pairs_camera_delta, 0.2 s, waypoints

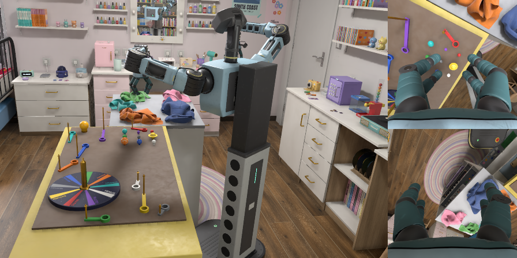R 243 -416 2226, -5 93 36, -68 23 -70, 112, tips 19 -66 131, 19 66 131, -19 66 131, -19 -66 131. L -290 -205 1963, -5 93 36, 84 -15 52, 47, tips 19 35 131, 19 -29 130, -19 -29 130, -19 29 130. Base. Camera 766, 5 -93 -36

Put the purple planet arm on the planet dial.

R: position x=+0 y=+0 z=+0 rotation rx=+0.1 ry=+0.0 rz=+0.1 | L: position x=-23 y=+24 z=-12 rotation rx=-0.1 ry=+2.4 rz=+1.0 grip=+17 thumb thumb_x=+0 thumb_y=+5 thumb_z=+0 index index_x=+0 index_y=-10 index_z=+1 middle middle_x=+0 middle_y=-10 middle_z=+1 ring ring_x=+0 ring_y=+10 ring_z=+1 | base forward=+0 left=+0 turn_left=+0.0
